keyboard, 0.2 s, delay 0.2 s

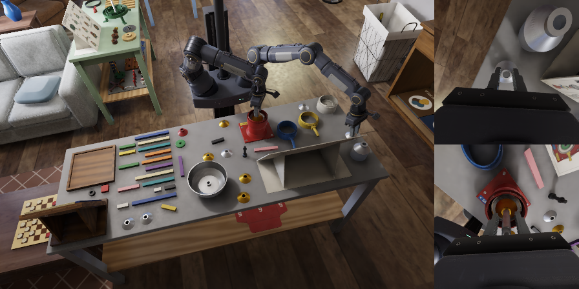R 128 987 980, 0 100 0, -40 -1 -92, 36. L 620 1098 896, 12 98 -17, -81 0 -59, 26. Base. Camera 1151, -6 78 62, 100 8 0

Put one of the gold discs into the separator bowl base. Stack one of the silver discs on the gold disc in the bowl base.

R> a16 r32 s9 e3 L> a37 r26 w6 e5 x26
